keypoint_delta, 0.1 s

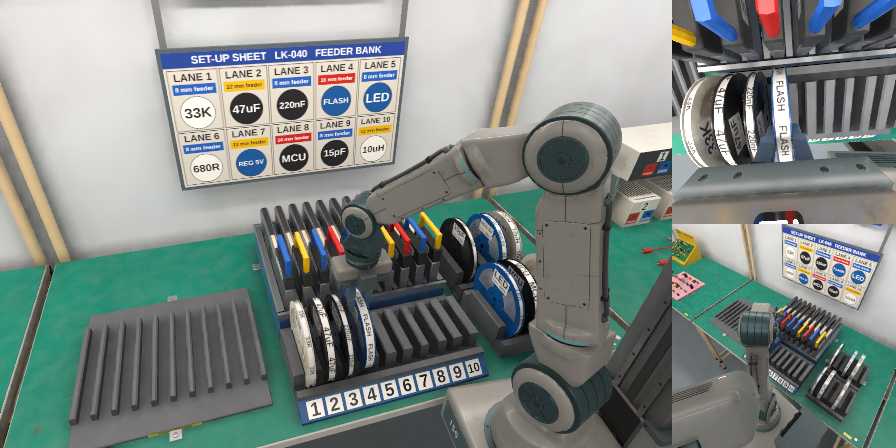R 64 681 675, 0 100 1, 96 0 29, 21. Base. Camera 827, 2 58 81, 100 -3 0

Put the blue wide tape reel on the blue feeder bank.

R501511499519500506479500493 B500500500
